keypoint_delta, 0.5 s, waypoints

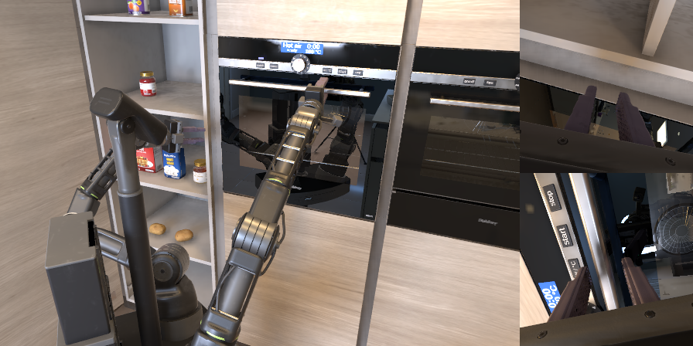R 203 276 1253, 34 -21 92, 8 98 19, 42. L -217 486 1406, 73 17 66, 13 -98 11, 28. Camera 1640, 0 41 91, 100 -1 0

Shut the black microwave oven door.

R483509456501499500501499500 L500500500500500500500500500
